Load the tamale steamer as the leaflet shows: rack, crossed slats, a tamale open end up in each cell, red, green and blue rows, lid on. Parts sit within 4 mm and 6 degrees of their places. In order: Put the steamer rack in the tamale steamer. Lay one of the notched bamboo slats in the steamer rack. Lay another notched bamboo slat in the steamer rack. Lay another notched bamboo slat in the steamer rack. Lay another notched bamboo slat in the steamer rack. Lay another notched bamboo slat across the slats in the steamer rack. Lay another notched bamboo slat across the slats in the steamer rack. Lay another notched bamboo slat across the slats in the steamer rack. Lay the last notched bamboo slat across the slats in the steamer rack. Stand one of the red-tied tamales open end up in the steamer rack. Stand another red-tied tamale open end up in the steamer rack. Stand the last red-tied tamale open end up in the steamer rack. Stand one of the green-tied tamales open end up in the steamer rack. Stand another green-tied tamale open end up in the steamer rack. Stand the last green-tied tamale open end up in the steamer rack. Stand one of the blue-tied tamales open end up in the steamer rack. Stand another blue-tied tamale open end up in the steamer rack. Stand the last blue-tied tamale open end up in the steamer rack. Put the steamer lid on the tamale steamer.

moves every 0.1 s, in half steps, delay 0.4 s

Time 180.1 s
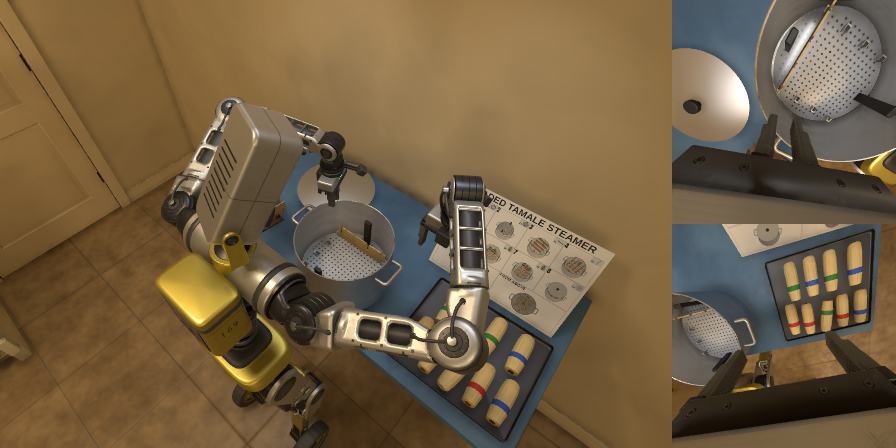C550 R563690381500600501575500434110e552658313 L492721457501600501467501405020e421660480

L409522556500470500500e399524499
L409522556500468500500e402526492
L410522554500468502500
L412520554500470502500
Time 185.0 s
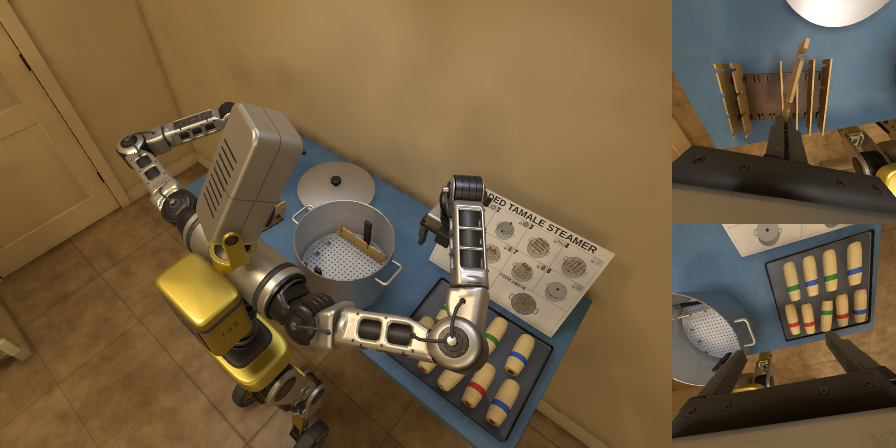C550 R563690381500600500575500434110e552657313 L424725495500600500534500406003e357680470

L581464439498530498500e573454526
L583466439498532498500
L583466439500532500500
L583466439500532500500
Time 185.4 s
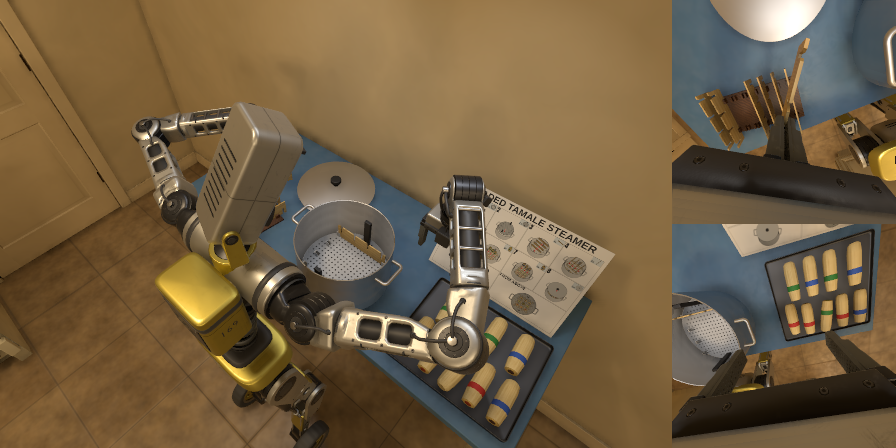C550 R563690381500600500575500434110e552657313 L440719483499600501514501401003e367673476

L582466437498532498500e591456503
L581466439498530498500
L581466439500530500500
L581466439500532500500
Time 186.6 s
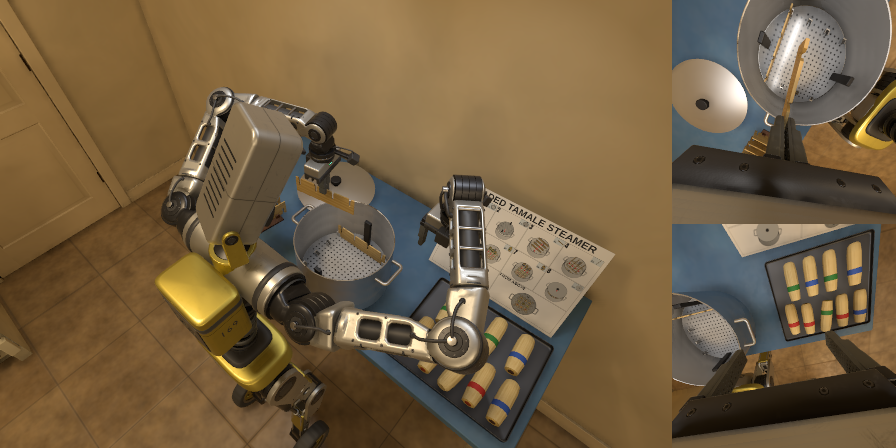C550 R563690381500600500575500434110e552657313 L493700442499600500446500416003e427650474

L523602486
L512606492
L505596497e518542503
L502580500e512534502
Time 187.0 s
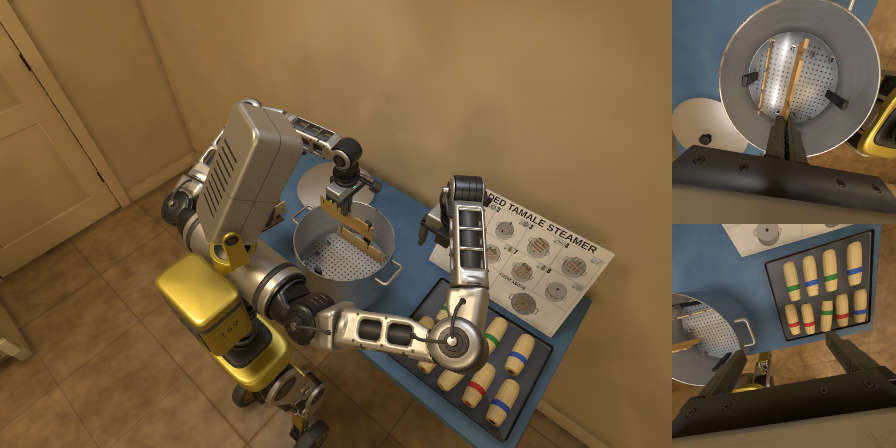C550 R563691381500600500575500434110e552658313 L507712431500600500434500425003e444654468

L500552500e508524501
L498526500
L500510500
L500506502
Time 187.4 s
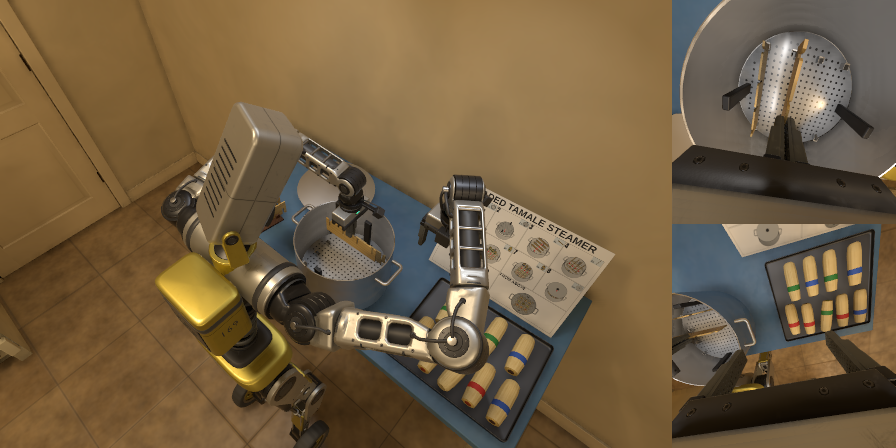C550 R563690381500600500575500434110e552657313 L510733430500600500434500425003e450665468

hold
L500502500
hold
hold
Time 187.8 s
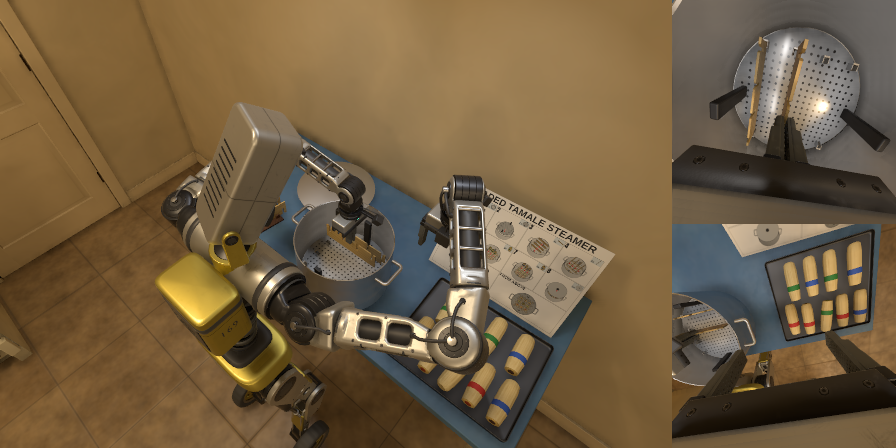C550 R563690381500600500575500434110e552658313 L510739430500600500434500425003e451668468

L500512500
L500524500
L500528500
L500524500
L500520500
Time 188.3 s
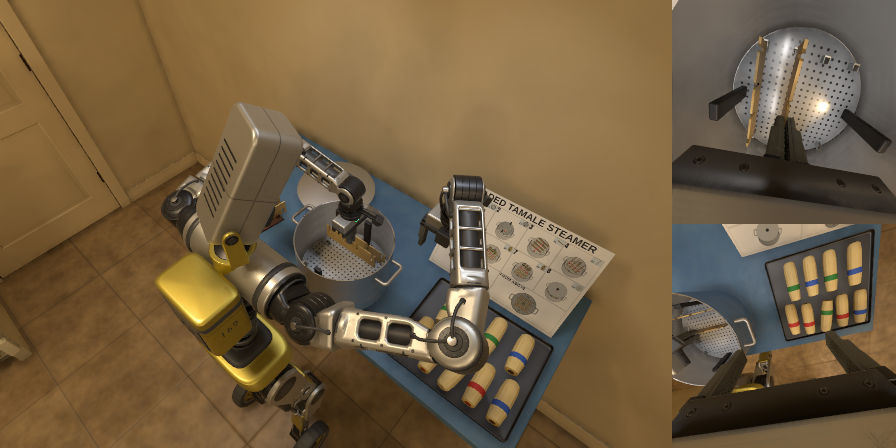C550 R563690381500600500575500434110e552658313 L510740430500600500434500425003e451669468

L500518500
L500516500
L500514500
L500516500
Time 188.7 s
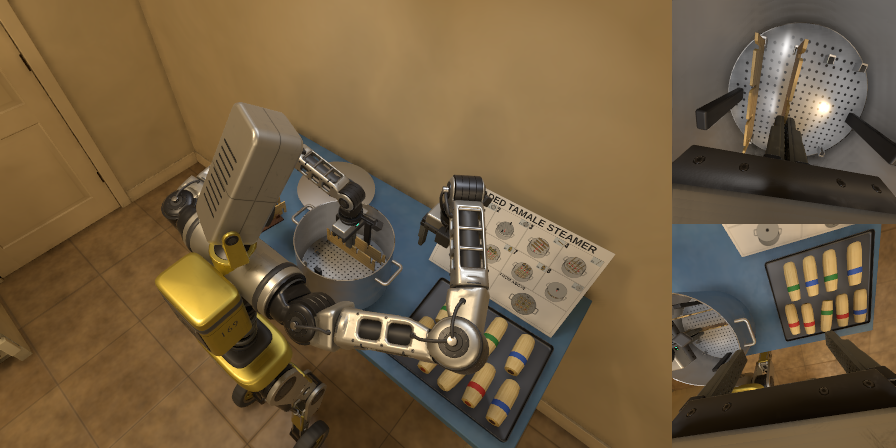C550 R563690381500600500575500434110e552658313 L510745430500600500434500425003e452672468

L500520500
L500522500
L500520500
L500512500
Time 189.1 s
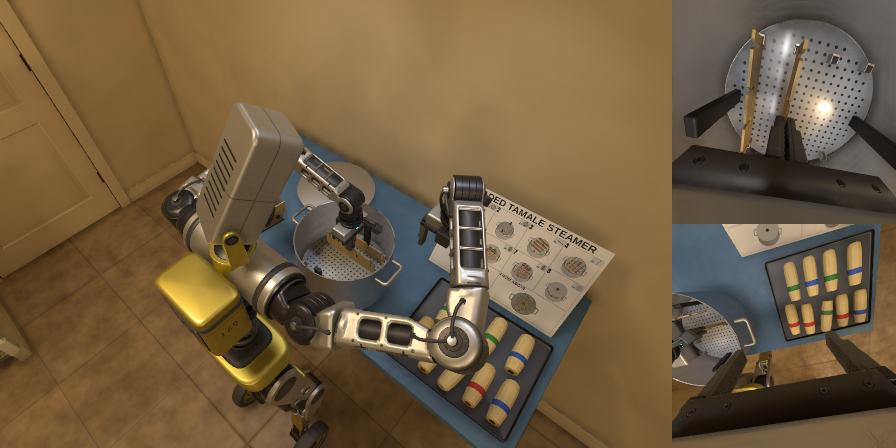C550 R563690381500600500575500434110e552658313 L510749430500600500434500425003e452674468

Le503494496
hold
hold
L500502500500500500511
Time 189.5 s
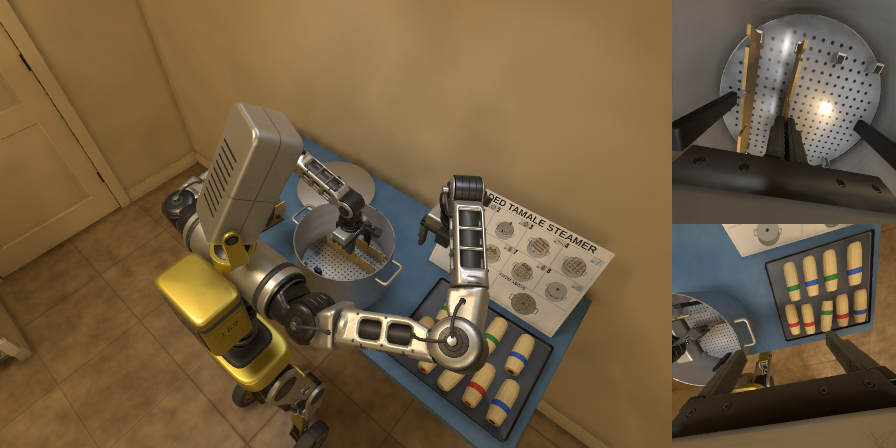C550 R563690381500600500575500434110e552658313 L510753430500600500434500425003e453676468

hold
L500500500
hold
L500494500
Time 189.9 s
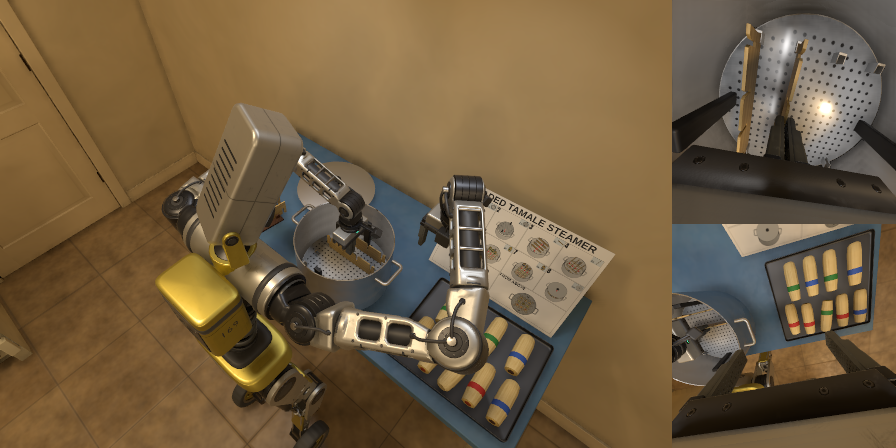C550 R563690381500600500575500434110e552658313 L510753430500600500434500425006e453675468

L500476500
L498450502
L493424505500496500500
L486408510500490502506
L472406522500484502500e461444514
